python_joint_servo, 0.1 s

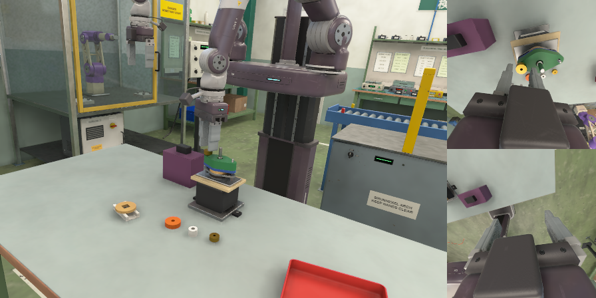R joints 36 8 21 112 -1 38 -36, 325 -384 369, 0 -1 -100, 0 -100 1, 94. L joints -25 38 30 95 0 17 -171, 397 28 183, 1 0 -100, 28 96 0, 36. Torso joints 880. Base. Camera 1004 557 438, -75 -59 -31, -63 77 7
right.servo_j([0.630, 0.142, 0.361, 1.963, -0.012, 0.670, -0.621])
right.gripper.move(0.094)
left.servo_j([-0.445, 0.667, 0.518, 1.660, 0.002, 0.289, -2.979])
left.gripper.move(0.036)
torso.move(0.880)
base.move(0.000, 0.000, 0.000)

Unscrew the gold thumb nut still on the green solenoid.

right.servo_j([0.631, 0.142, 0.361, 1.963, -0.012, 0.670, -0.622])
left.servo_j([-0.444, 0.697, 0.528, 1.642, 0.002, 0.264, -2.979])
